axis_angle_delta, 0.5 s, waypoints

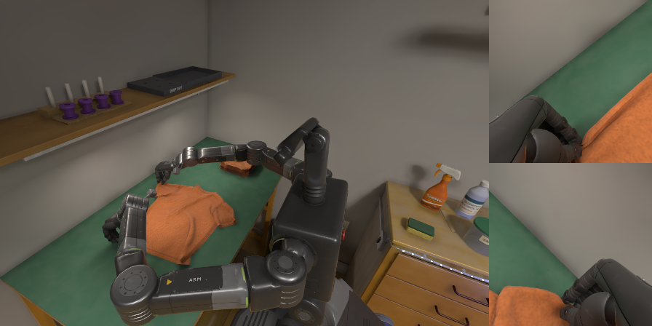R 758 -149 35, 24 6 -97, 94 23 25, 0, tips 15 41 124, 22 53 127, 2 50 125, -13 47 122, -28 49 109. L 659 174 29, -2 0 -100, -100 -4 2, 0, tips 15 -40 125, 22 -51 126, 2 -48 126, -13 -47 122, -28 -49 109. Base. Camera 39 596 776, 31 -79 -52, -91 -41 8

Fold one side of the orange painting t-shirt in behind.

right position: -1.2 -0.1 2.2; rotation: 0.02 -0.51 -0.86 2.0; thumb: 0.6 4.0 -2.4; index: -0.5 -2.8 -1.4; middle: 0.3 -1.1 -0.6; little: 0.0 0.0 0.0
left position: -0.4 0.0 0.7; rotation: 0.12 -0.99 0.01 2.3; thumb: 0.5 -4.2 -2.4; index: -0.4 2.6 -1.3; middle: 0.4 1.2 -0.7; little: 0.0 0.0 0.0
